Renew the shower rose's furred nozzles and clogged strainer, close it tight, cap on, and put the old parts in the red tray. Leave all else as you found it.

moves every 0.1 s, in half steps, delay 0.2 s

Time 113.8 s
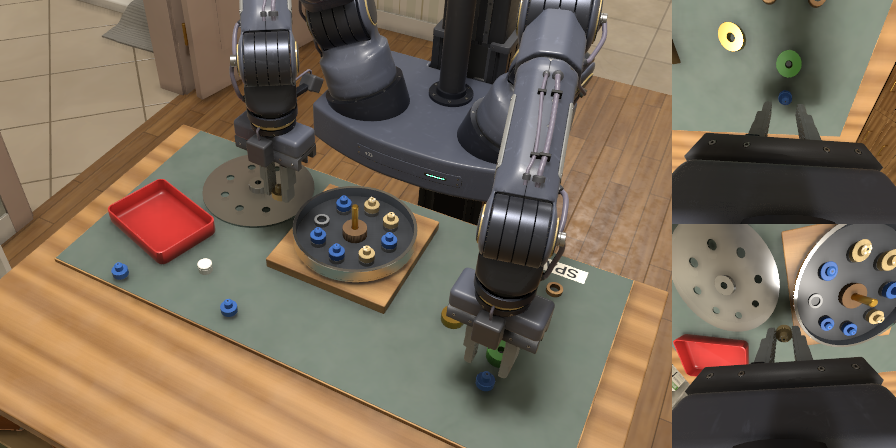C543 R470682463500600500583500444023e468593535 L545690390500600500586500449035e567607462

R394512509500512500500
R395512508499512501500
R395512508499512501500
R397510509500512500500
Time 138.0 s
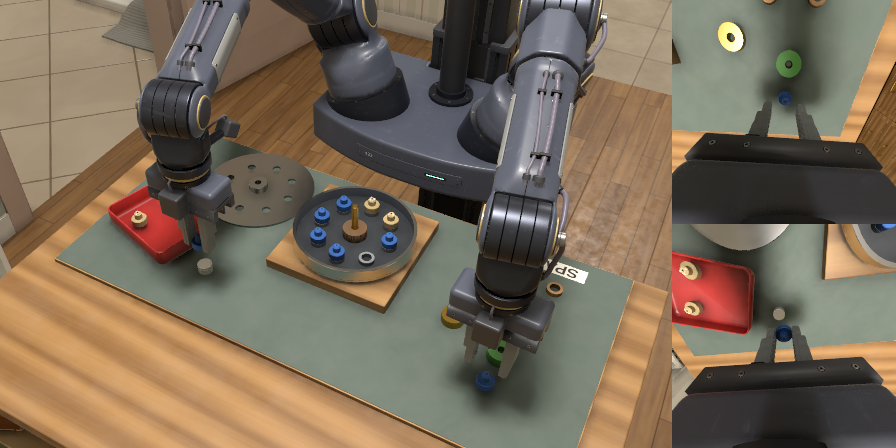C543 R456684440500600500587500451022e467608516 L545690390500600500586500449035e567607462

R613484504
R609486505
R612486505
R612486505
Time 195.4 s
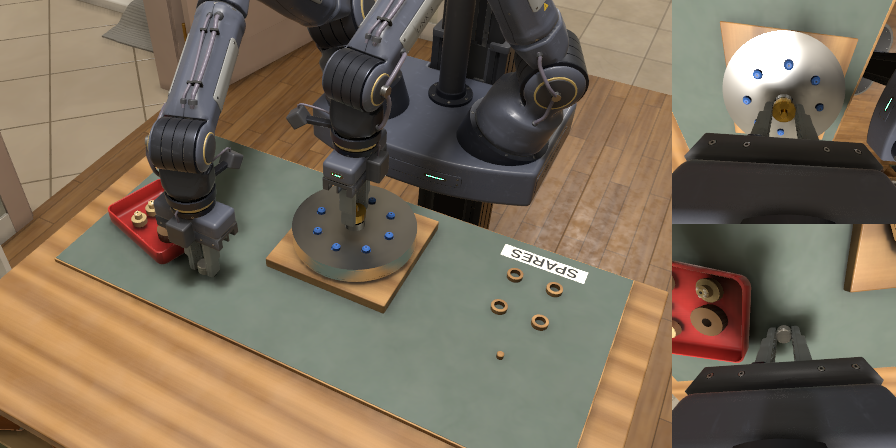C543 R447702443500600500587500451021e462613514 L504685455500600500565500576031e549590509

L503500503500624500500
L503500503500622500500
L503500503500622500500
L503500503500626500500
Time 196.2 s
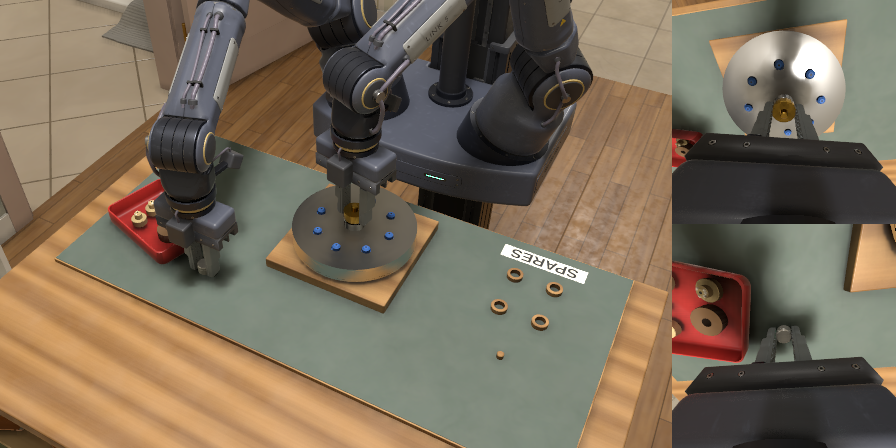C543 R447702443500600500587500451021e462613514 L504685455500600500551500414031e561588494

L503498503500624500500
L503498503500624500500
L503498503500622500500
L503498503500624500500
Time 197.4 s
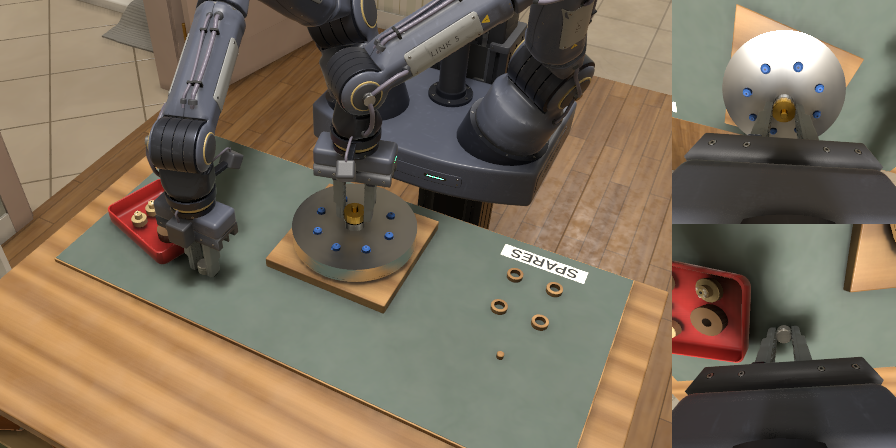C543 R447702443500600500587500451021e462613514 L504685455500600500412500547031e572594476

L501498501500574500500
hold
L501498501500504500500
hold
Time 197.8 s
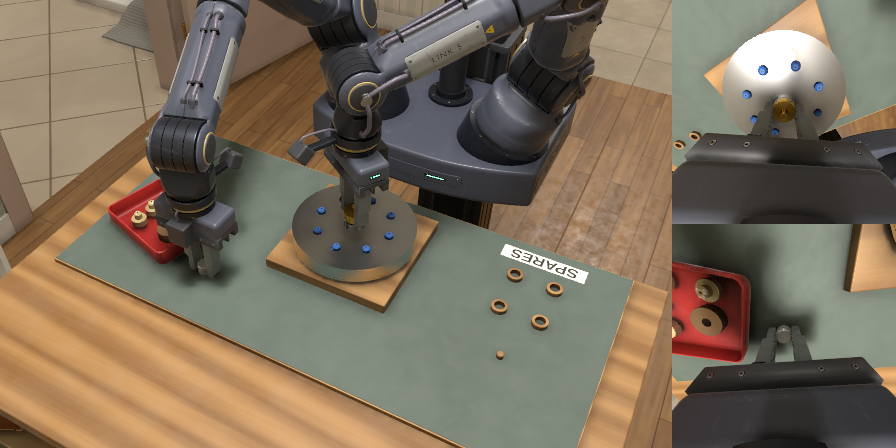C543 R447702443500600500587500451021e462613514 L504685455500600500459500591031e574596473

hold
L503498503500500500510
L503498503500500500509e497498506
hold
hold
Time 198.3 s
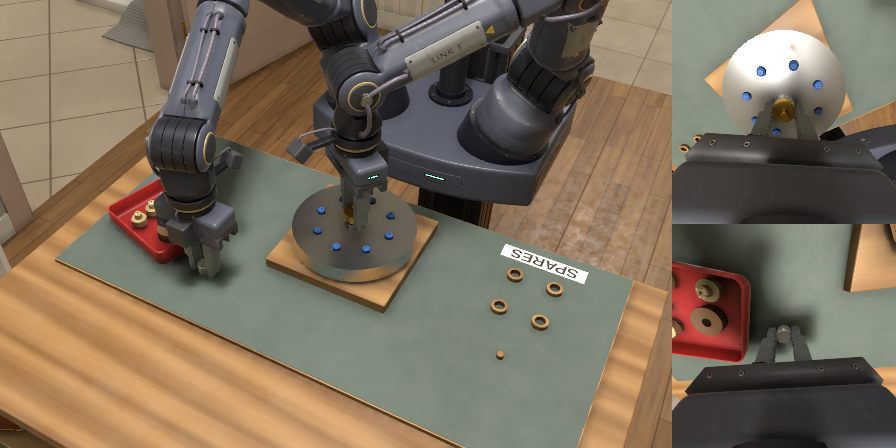C543 R447702443500600500587500451021e462613514 L504685455500600500459500591038e574596473

L501500501500492500500
L500500500500450500500
L501498501500404500500
L500498503500382500500
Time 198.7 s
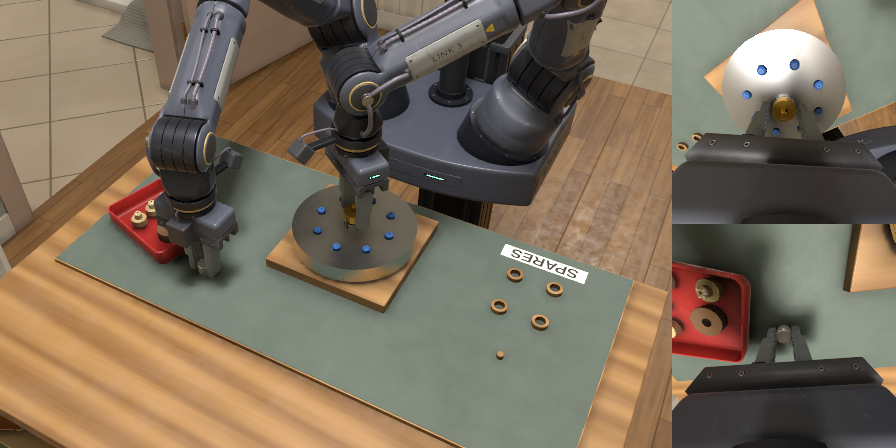C543 R448702443500600500587500451021e462613514 L504685454500600500439500579040e573595474

L500498503500378500500
L501498501499378501500
L501498501499376501500
L501500501500376500500
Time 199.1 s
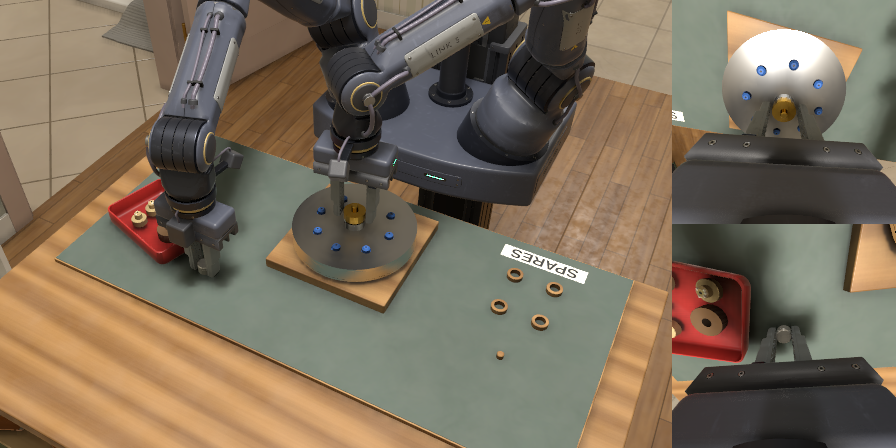C543 R447702443500600500587500451021e462613514 L505685455500600500400500503040e571592479

L501500501500376500500e476490527
L501500501500374500500
L501498501500376500500
L501498501500376500500
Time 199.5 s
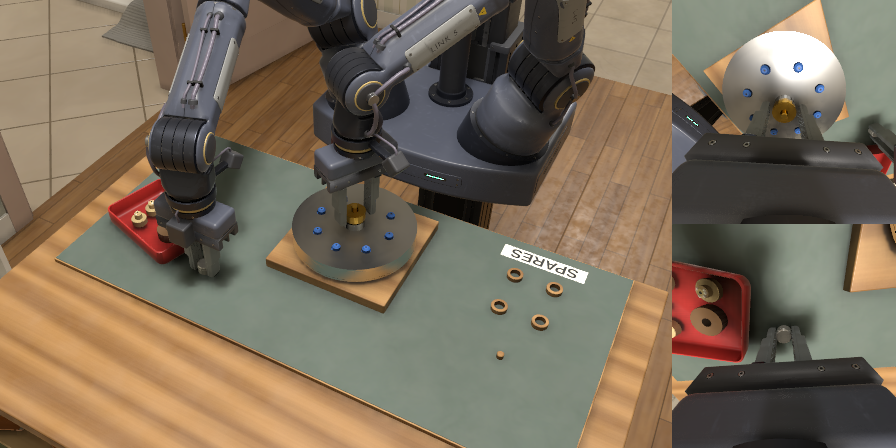C543 R447701443500600500587500451021e462613514 L504685455500600500435500424040e567590485

L501498501500376500500
L500498503500378500500
L501498501500378500500e474496531
L501500501501378501500
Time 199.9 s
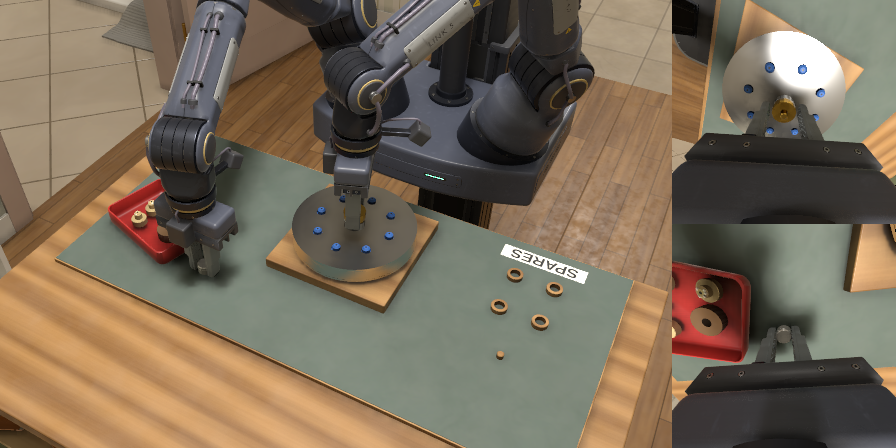C543 R447702443500600500587500451021e462613514 L504685455500600500519500402040e563589491

L501500501500376500500
L501500501500376500500
L501498501500376500500
L503498503500376500500e467502535
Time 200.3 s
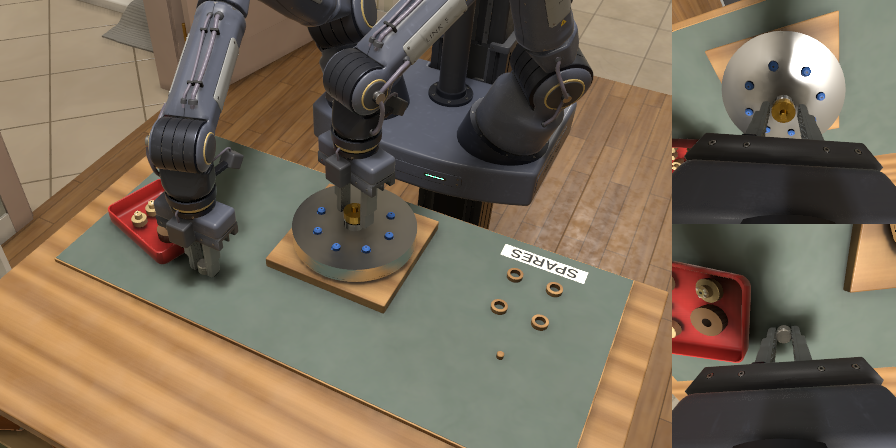C543 R447702443500600500587500451021e462613514 L504685455500600500589500454040e558588497

L501498501500380500500
L501498501500376500500
L501500501500378500500
L501500501500378500500
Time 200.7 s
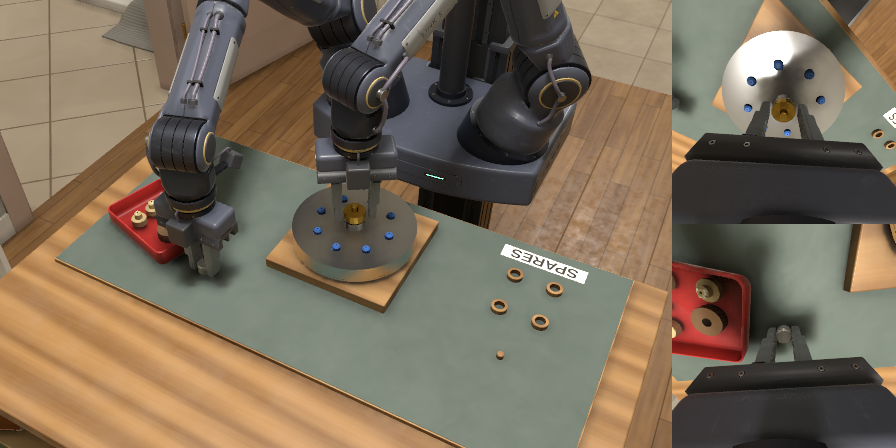C543 R447702443500600500587500451021e462613514 L504685455500600500595500530040e552589504

L501498501499376501500
L501498501499378501500e459518541
L503500503500374500500
L501500501500376500500
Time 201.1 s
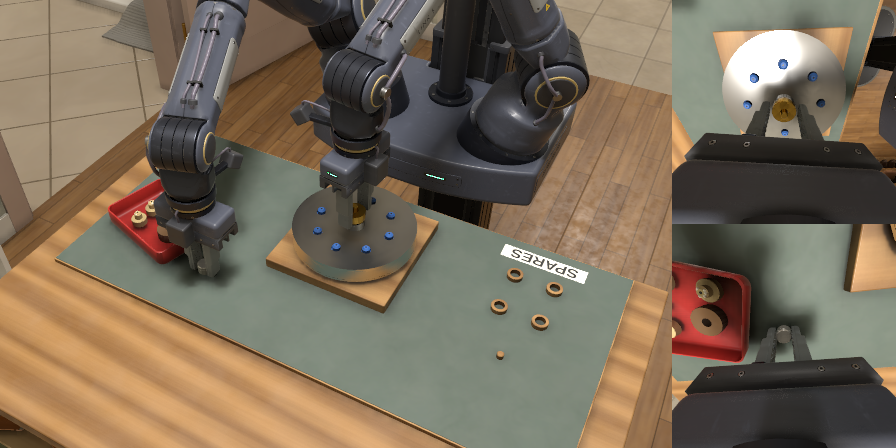C543 R447702443500600500587500451021e462613514 L504685455500600500526500597040e545591512

L503498500500386500460
L501498501500424500500
L501500501500468500500
L501500501500492500500
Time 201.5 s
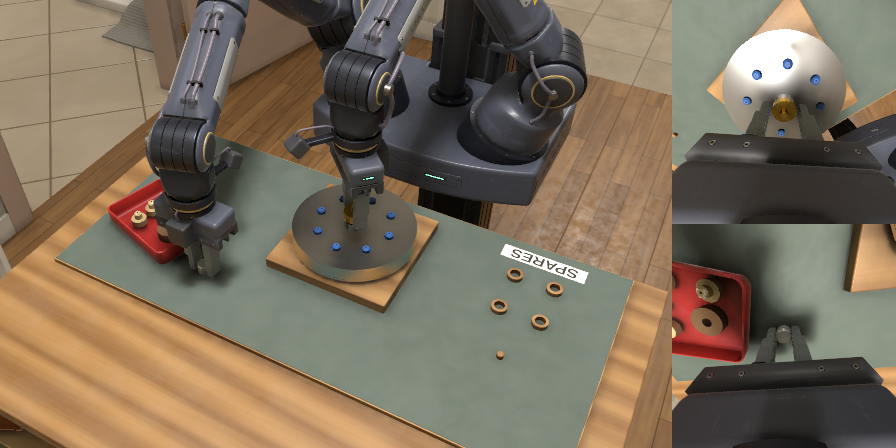C543 R447702443500600500587500451021e462613514 L504685455500600500460500592033e537595519

hold
hold
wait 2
L504500501500550500500
L504500501500600500500
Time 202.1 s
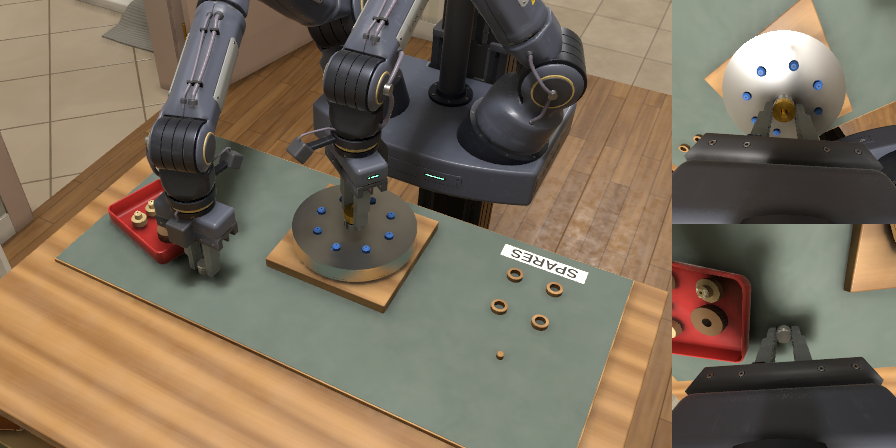C543 R447702443500600500587500451021e462613514 L504685455500600500461500592031e537596519

L504500501500624500500
L504500501500624500500
L503500503500626500500
L503500503500624500500e530490465
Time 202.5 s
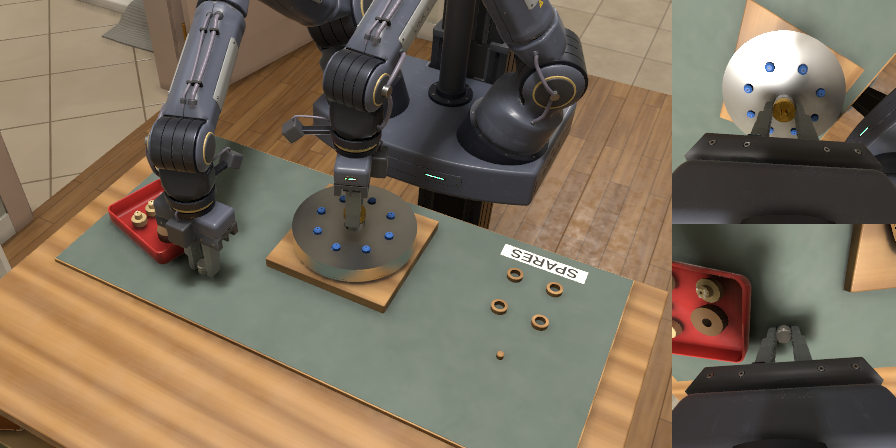C543 R447702443500600500587500451021e462613514 L504685455500600500546500589031e545591512

L501500501500624500500
L501500501500626500500
L501500501500626500500
L501500501500624500500
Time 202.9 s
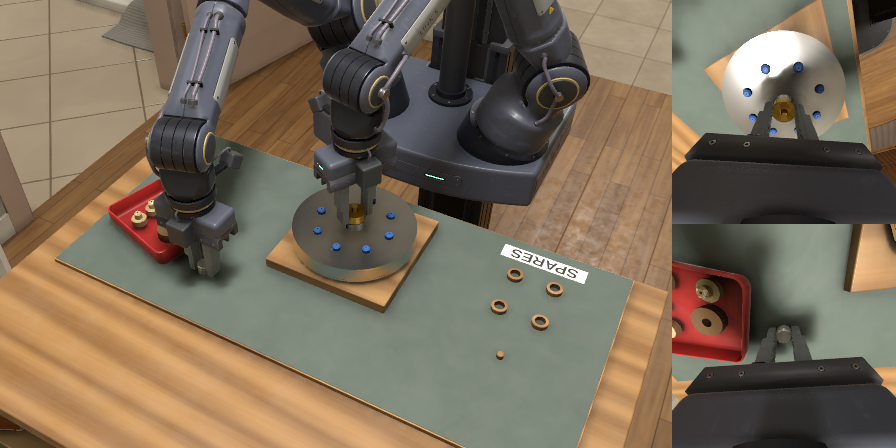C543 R447702443500600500587500451021e462613514 L504685455500600500595500530031e552589505

L501500501500624500500
L501500501500626500500
L501500501500622500500
L501500501500624500500
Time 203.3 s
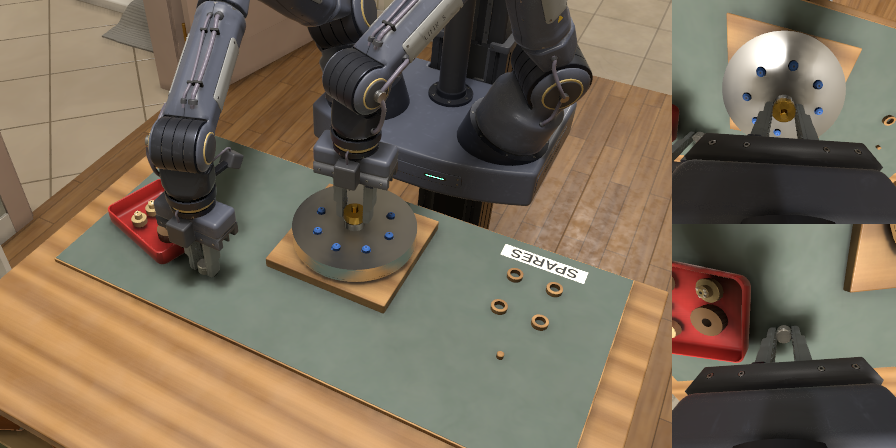C543 R447702443500600500587500451021e462613514 L504685455500600500583500444031e558588497

L501500501500626500500e519504473
L501500501499624501500
L501500501499622501500
L501500501500624500500
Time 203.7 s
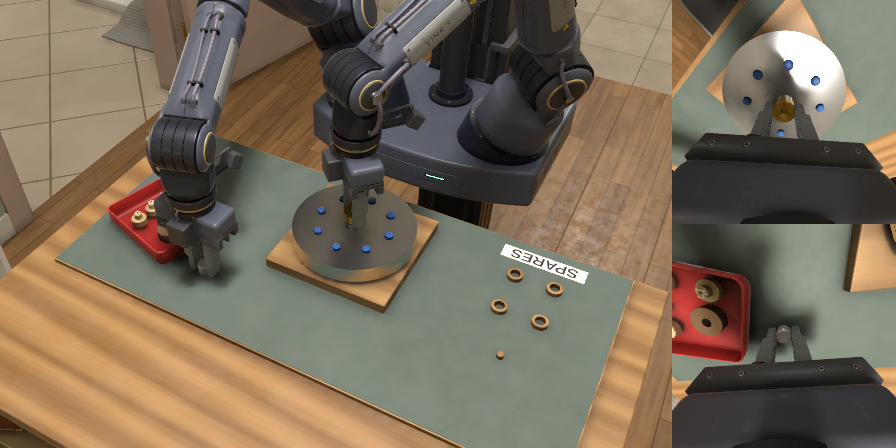C543 R447702443500600500587500451021e462613514 L504685455500600500508500400031e563589491

L501500501500622500500
L501500501500624500500
L501500501500624500500
L503500503500622500500
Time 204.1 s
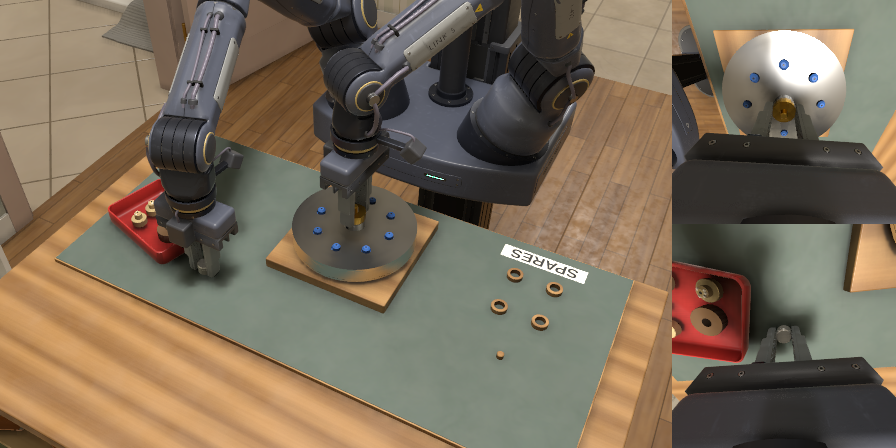C543 R447702443500600500587500451021e462613514 L504685455500600500427500432031e567591484

L503500503500622500500e513508476
L503500503500624500500
L503500503500626500500
L503500503500626500500
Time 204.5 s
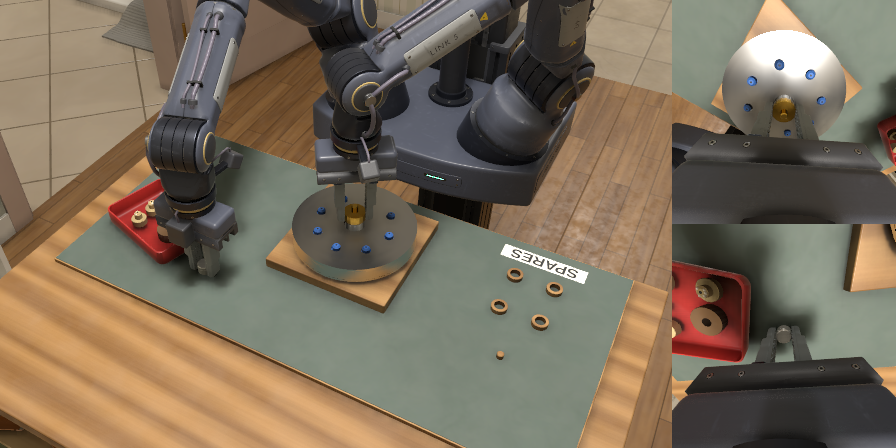C543 R447701443500600500587500451021e462613514 L504685455500600500401500513031e571592479

L503500503500624500500
L503500503500616500500
L503500503500574500500
hold
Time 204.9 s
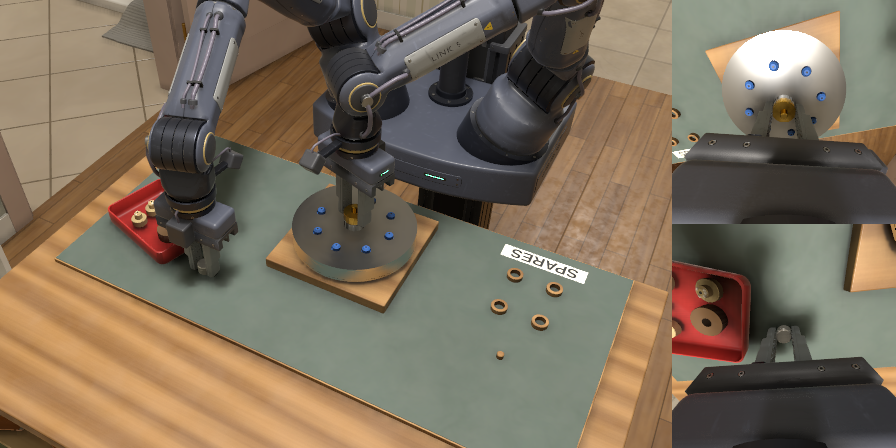C543 R447702443500600500587500451021e462613514 L504686455500600500448500585031e574595473

hold
hold
L503500503500500500510
L503500503500500500509
L503500503500498500500
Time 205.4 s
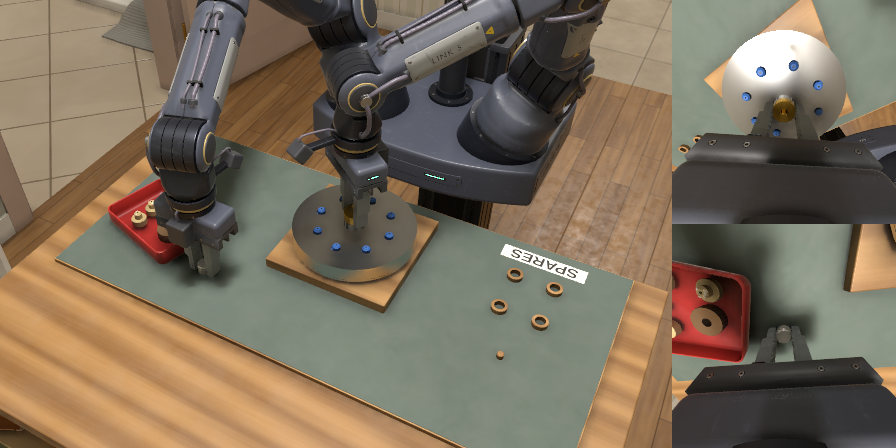C543 R447702443500600500587500451021e462613514 L504686455500600500459500591031e574596473

hold
L501498501
hold
L500498500500472500500
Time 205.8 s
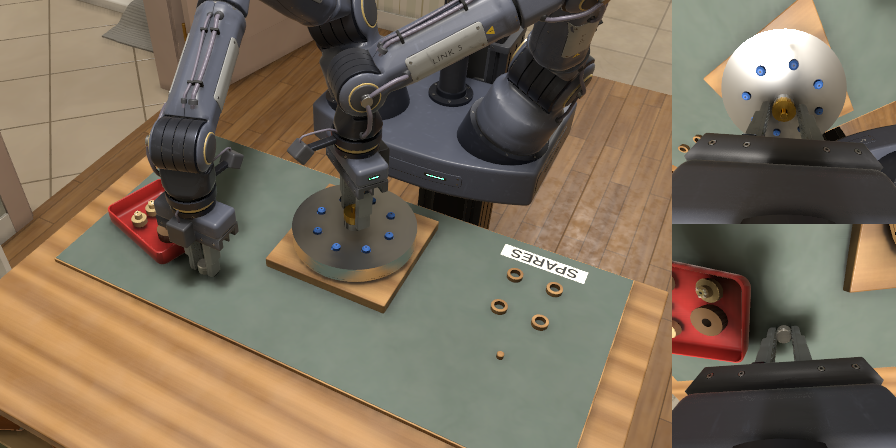C543 R448701443500600500587500451021e462613514 L505686455500600500459500591040e574596473

L501498501500426500500e487490518
L500498503500392500500
L500498503500378500500
L501498501500378500500
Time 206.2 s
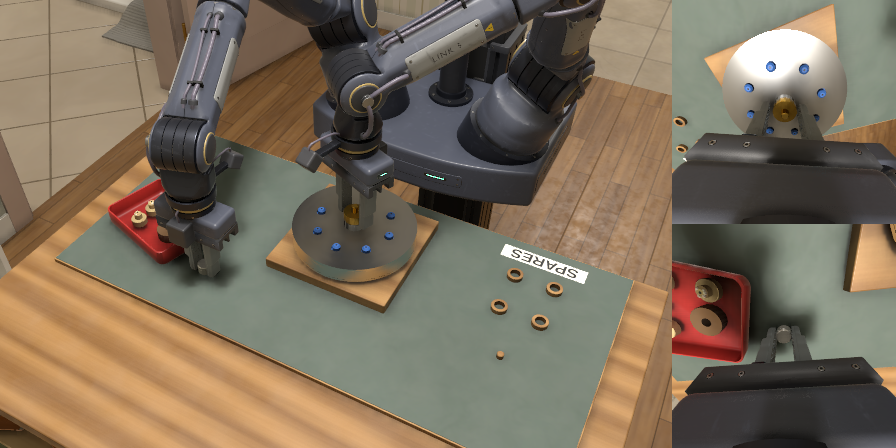C543 R448702443500600500587500451021e462613514 L505686455500600500423500563040e572594476

L501498501500378500500
L501500501500378500500
L501500501500378500500
L501498501500378500500e479490530
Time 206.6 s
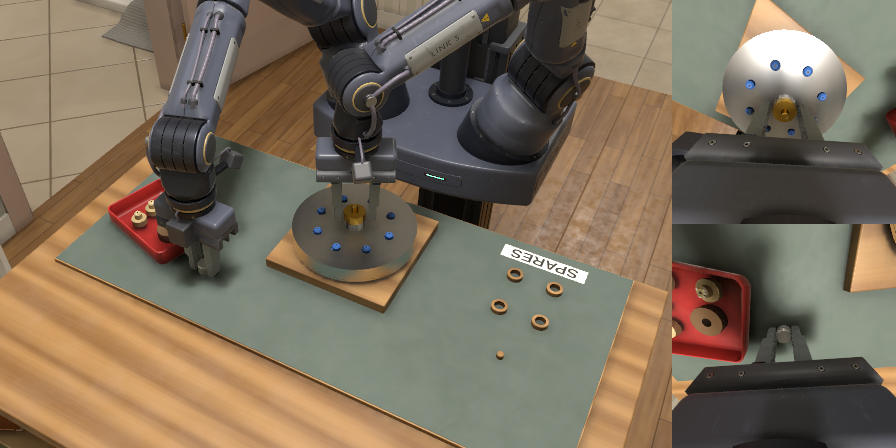C543 R447702443500600500587500451021e462613514 L504686455500600500402500480040e570592481

L501498501500374500500
L500498503499378499500
L501500501500376500500
L501500501500374500500
